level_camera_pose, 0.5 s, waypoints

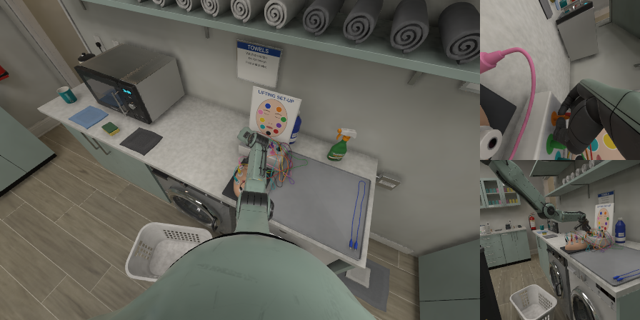R 60 825 752, 34 83 45, -72 -8 69, 0, tips 20 46 129, 24 69 132, 8 54 76, -13 52 68. Base. Camera 912, 0 80 61, 100 0 0
R515706438534583545428492569000t500500500i500500500m500500500r500500500 B500500500

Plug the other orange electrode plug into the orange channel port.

R516697436534583545428492569006t502493500i500504498m500499514r500497511
